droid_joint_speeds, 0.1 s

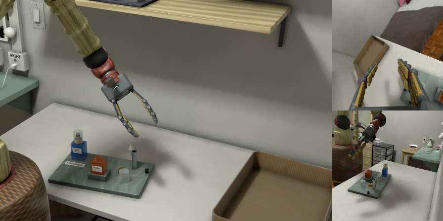R joints 2 8 30 110 -66 54 6, 490 -220 263, 0 -74 -67, -69 48 -54, 66. Torso joints 253. Camera -577 -1074 990, 73 52 -44, 59 -80 3

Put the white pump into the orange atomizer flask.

[0.19, -0.22, 0.12, -0.05, 0.56, -0.89, 1.06, 0.80, 0.000]
